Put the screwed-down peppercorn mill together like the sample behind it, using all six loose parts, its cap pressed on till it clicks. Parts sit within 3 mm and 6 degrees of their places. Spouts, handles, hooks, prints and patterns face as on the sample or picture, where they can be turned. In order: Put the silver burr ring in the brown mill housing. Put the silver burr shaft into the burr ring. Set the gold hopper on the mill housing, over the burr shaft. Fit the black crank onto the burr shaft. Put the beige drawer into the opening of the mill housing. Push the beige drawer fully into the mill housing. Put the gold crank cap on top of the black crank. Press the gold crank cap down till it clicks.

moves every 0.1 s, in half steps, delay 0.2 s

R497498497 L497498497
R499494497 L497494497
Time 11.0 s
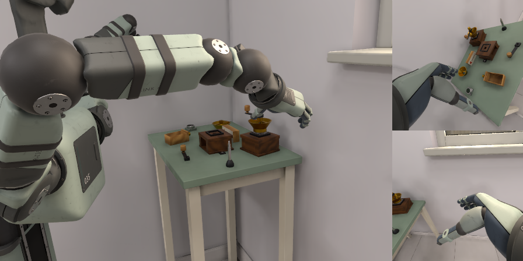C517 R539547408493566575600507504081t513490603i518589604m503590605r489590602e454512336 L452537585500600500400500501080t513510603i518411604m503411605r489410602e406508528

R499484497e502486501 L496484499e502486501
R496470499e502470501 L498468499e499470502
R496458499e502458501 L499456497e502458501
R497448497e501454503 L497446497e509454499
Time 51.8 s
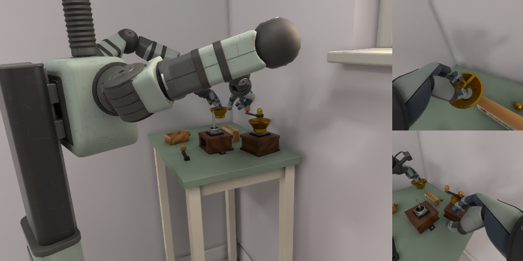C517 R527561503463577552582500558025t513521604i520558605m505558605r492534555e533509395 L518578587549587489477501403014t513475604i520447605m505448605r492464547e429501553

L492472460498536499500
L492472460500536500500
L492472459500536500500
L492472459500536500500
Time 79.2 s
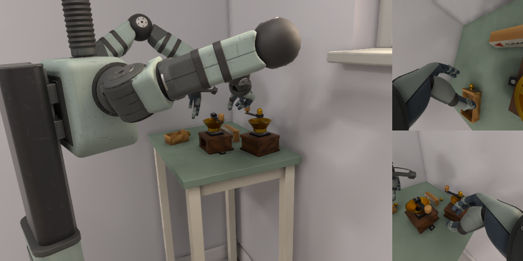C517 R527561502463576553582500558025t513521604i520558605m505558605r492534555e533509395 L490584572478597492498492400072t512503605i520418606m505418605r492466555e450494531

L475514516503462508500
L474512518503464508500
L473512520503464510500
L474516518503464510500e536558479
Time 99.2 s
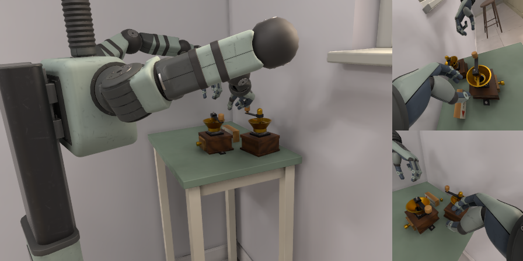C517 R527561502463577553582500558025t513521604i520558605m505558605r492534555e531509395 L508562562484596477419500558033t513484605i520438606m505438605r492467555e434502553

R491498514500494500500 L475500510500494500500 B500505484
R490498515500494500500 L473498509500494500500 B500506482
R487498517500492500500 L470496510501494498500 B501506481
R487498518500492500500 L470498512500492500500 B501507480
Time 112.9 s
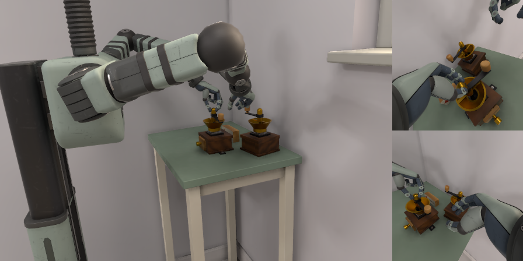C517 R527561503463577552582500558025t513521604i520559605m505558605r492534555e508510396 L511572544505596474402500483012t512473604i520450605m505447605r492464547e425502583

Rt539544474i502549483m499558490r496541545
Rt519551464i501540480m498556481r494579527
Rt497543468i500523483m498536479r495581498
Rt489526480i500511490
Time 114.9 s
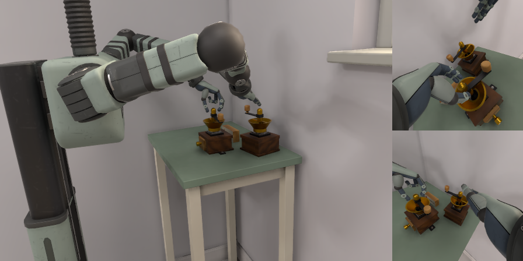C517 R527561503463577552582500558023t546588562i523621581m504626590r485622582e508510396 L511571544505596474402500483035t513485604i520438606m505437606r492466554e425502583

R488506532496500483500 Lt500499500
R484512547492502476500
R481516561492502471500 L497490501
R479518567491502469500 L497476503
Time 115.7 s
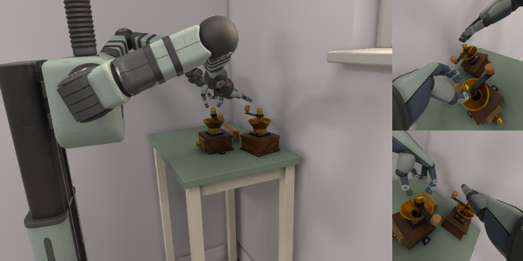C517 R522567524493590544579478557023t546588562i523620581m504626589r485622582e507505423 L510565547506596473402500478034t513484604i520438606m505437606r492466555e422500583

R477520571489502466500 L489494545496466499500e486534514
R477520571489502466500 L491498546496464499500e489530511
R479520567491502467500 L491498546497464497500e490526509
R480520563491502467500e455538590 L489498545497464497500e491520507
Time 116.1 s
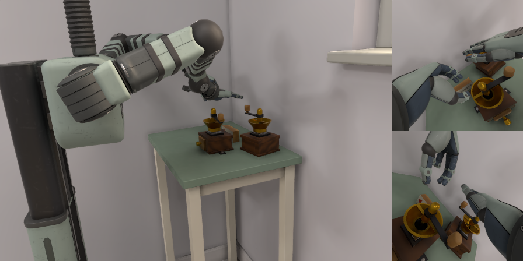C517 R518572539517592537572463558023t546588562i523620581m504626589r485622582e500506445 L509562557514595472410501456034t513484604i520438606m505437606r492466555e418507585

R483520549493502474500e470550563 L490496543497464497500e493518506
R487526527497502486500e489552534 L492496544497464497500e497514503
R495522509498502493500e499542513 L493498542496466499500e499508502
R500512500e503526503 L494498538496468499500e500504500
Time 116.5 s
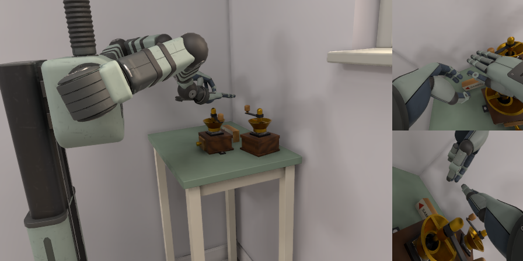C517 R515577550534589532566454559023t546588562i523620581m504626589r485622582e493515458 L507562567524594475425501434034t513484604i520438606m505437606r492466555e416511587

Re501512498 L492498531496472499500
L493496523499480497500
L494496515501488498500
Rm500503497
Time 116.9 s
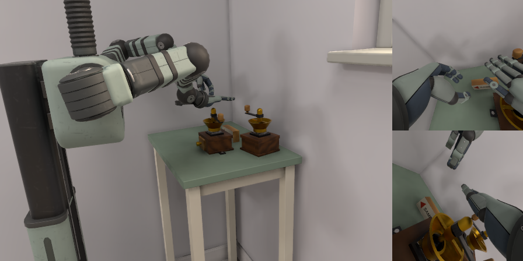C517 R516578551535588531565453559023t546588562i523620581m504626589r485622582e494518458 L506562574530593477440500420034t513484604i520438606m505437606r492466555e416511587

hold
Rm500503497 L500498496500500500500
Rm500503497
hold
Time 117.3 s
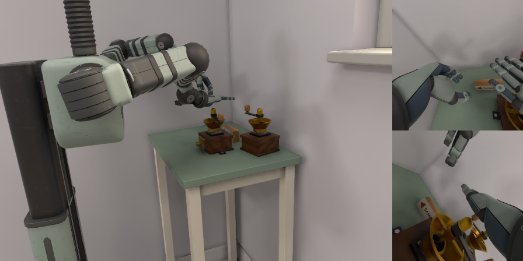C517 R516578551535588531565453559024t546588562i523620581m504629586r485622582e494518458 L506562576530593478442500419034t513484604i520438606m505437606r492466555e416511587

hold
R498498495m500499500
Rm500498502
hold
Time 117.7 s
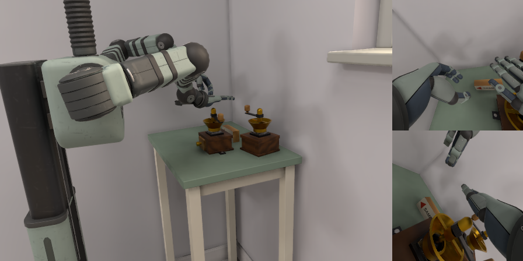C517 R516578551535588531565453559025t546588562i523620581m504630584r485622582e494518458 L506562575530593478442500419034t513484604i520438606m505437606r492466555e416511587

hold
R496512499e503520499
R494528498502500501500e508538495
R496536499e510546497
R497534497e508542497
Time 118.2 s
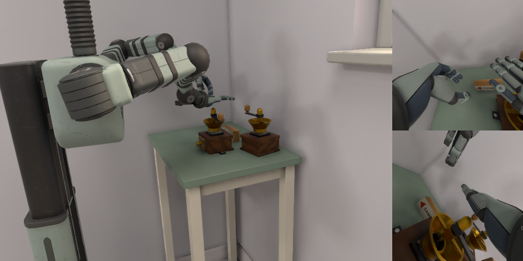C517 R515580550535588531566453559024t546588562i523620581m504628586r485622582e495522457 L506562575530593478441500419034t513484604i520438606m505437606r492466555e416511587

R497532497e506540496
R497530497e504538495
R497538497500498500500e501532498
R497546497e498530499
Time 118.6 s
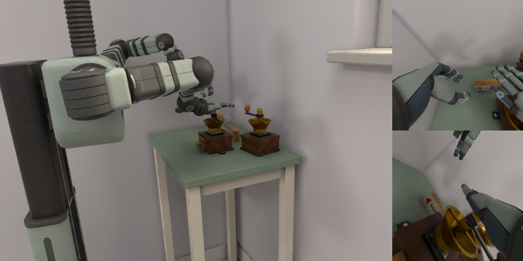C517 R515586551535588532566453559024t546588562i523620581m504628586r485622582e497529456 L506561575530593478442500419034t513484604i520438606m505437606r492466555e416511587

R499546497e497524501
R504502501500500500500e495494502
Re496490505
hold
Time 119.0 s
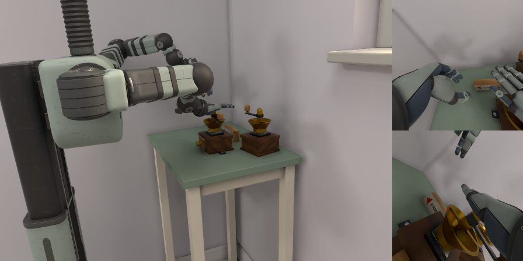C517 R515586550534589531566454559024t546588562i523620581m504628586r485622582e497531456 L505561575531593478441500419034t513484604i520438606m505437606r492466555e416511587

hold
hold
R497502497
R498500499
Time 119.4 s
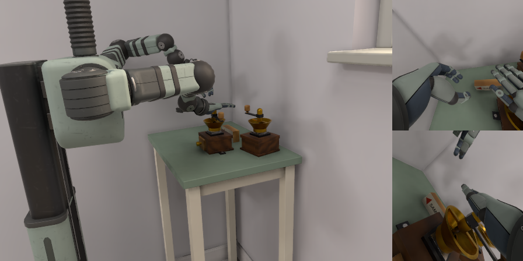C517 R516586551534588532566453559024t546588562i523620581m504628586r485622582e497530456 L506562575530593478441500419034t513484604i520438606m505437606r492466555e416511587

hold
R499488497
R497470497
R492444493
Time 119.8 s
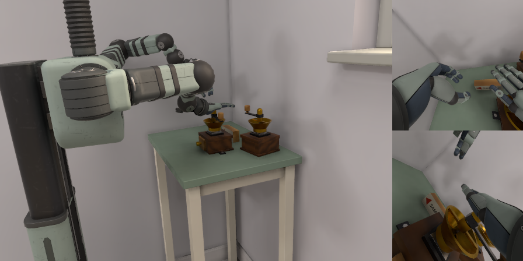C517 R516586551534588532566453559024t546588562i523620581m504628586r485622582e497529456 L506562576530593478442500419034t513484604i520438606m505437606r492466555e416511587

R481422482
R466414470e509480482
R452422458
R454438457
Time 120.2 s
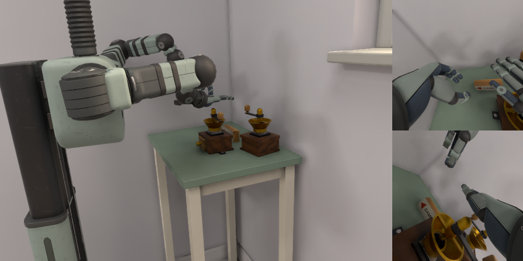C517 R513573549534588533566453559024t546588562i523620581m504628586r485622582e499525453 L506562576530593478441500419034t513484604i520438606m505437606r492466555e416511587

R465456468
R480474480
R489488489
R493496495
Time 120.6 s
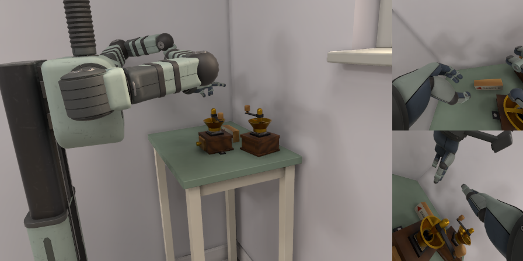C517 R505562541534588533566452559024t546588562i523620581m504628586r485622582e500523452 L506562575530593478441500419034t513484604i520438606m505437606r492466555e416511587

hold
hold
hold
hold
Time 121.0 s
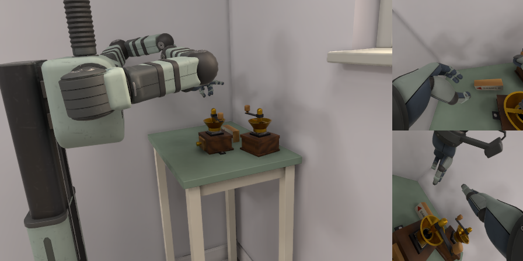C517 R504561541534588532566453559024t546588562i523620581m504628586r485622582e499523452 L506562575530593478442500419034t513484604i520438606m505437606r492466555e416511587

hold
hold
hold
hold
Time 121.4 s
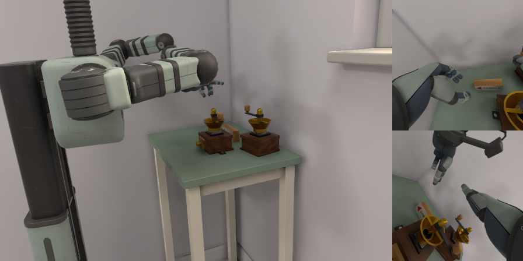C517 R504561541534588532566453559024t546588562i523620581m504628586r485622582e499523452 L506562575530593478441500419034t513484604i520438606m505437606r492466555e416511587

hold
hold
hold
hold
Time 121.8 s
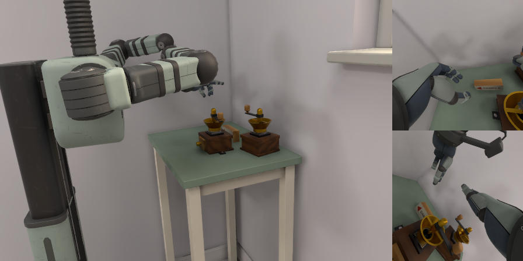C517 R504561541534588532566453559024t546588562i523620581m504628586r485622582e499523452 L506562575530593478441500419034t513484604i520438606m505437606r492466555e416511587

done
